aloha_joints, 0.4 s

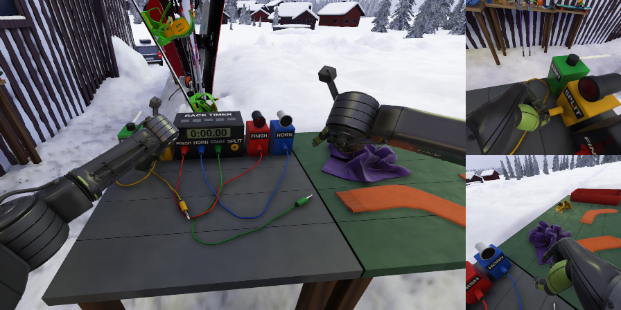R joints 110 53 -99 106 -129 89 -40, 588 -307 940, 63 18 -76, 26 -97 -1, 19, tips 15 23 124, 15 70 125, 7 44 74, -10 40 66, -21 39 60. L joints 82 13 -72 54 32 -88 141, 730 170 829, 63 -19 -75, -5 -98 20, 0, tips 13 -39 125, 16 -55 126, 6 -43 71, -10 -40 63, -21 -39 57. Torso joints 229. Base. Camera 109 -11 1219, 84 -10 -54, -11 -99 0
[1.434, 0.224, -1.256, 0.944, 0.552, -1.537, 2.455, 0.00, 0.013, -0.039, 0.125, 0.016, -0.055, 0.126, 0.006, -0.043, 0.071, -0.010, -0.040, 0.063, -0.021, -0.039, 0.057, 1.921, 0.934, -1.720, 1.857, -2.247, 1.557, -0.694, 0.20, 0.015, 0.023, 0.124, 0.015, 0.070, 0.125, 0.007, 0.044, 0.074, -0.010, 0.040, 0.066, -0.021, 0.039, 0.060, 0.229, 0.000, 0.000, 0.000]

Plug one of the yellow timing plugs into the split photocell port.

[1.448, 0.174, -1.253, 0.826, 0.547, -1.475, 2.419, 0.00, 0.018, -0.062, 0.116, 0.021, -0.030, 0.115, 0.006, -0.044, 0.066, -0.010, -0.040, 0.059, -0.021, -0.040, 0.053, 1.918, 0.931, -1.721, 1.852, -2.247, 1.554, -0.696, 0.20, 0.015, 0.023, 0.124, 0.015, 0.070, 0.125, 0.007, 0.044, 0.073, -0.010, 0.040, 0.066, -0.021, 0.039, 0.060, 0.229, 0.000, 0.000, 0.000]
